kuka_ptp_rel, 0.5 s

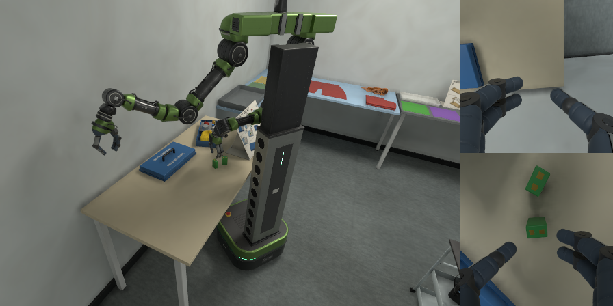R joints -93 18 70 -40 -85 -93, 126 281 109, 0 0 -100, -99 -14 0, 48, tips 0 -33 145, 12 32 146, -12 32 146. L joints 93 39 80 -14 -81 -160, 23 871 363, 0 0 -100, -42 91 0, 33, tips 0 25 146, 12 -24 146, -12 -25 147. Torso joints 786. Base. Camera -1053 897 1014, 71 -43 -56, -49 -87 6

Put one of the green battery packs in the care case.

R: PTP_REL {A1 0.13, A2 0.10, A3 -2.26, A4 0.14, A5 1.99, A6 1.47}
R: GRIP(48.2)
L: GRIP(32.4)
